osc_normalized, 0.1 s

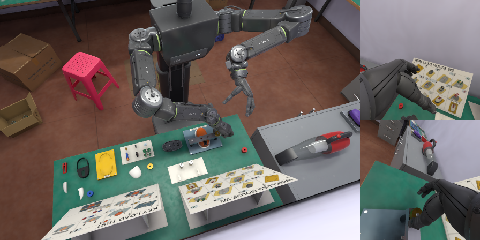R 468 51 78, 0 0 -100, 59 81 0, 61, tips 9 0 104, 20 73 105, 5 74 105, -8 34 56, -18 33 50. L 502 34 371, 42 -62 -66, -85 -53 -5, 81, tips 13 10 103, 18 -89 104, 3 -89 105, -11 -90 102, -24 -88 86. Base. Camera 823 -335 1028, -46 19 -87, 37 93 0

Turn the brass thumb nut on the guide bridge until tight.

[0.006, 0.015, 0.000, 0.000, 0.000, 0.000, -0.22, 0.007, 0.010, 0.000, 0.000, 0.000, 0.000, 0.000, 0.000, 0.000, 0.000, 0.000, 0.000, 0.000, 0.000, 0.000, -0.001, -0.002, 0.000, 0.000, 0.000, 0.000, -1.00, 0.000, 0.000, 0.000, 0.000, 0.000, 0.000, 0.000, 0.000, 0.000, 0.000, 0.000, 0.000, 0.000, 0.000, 0.000, 0.000, 0.000, 0.000]
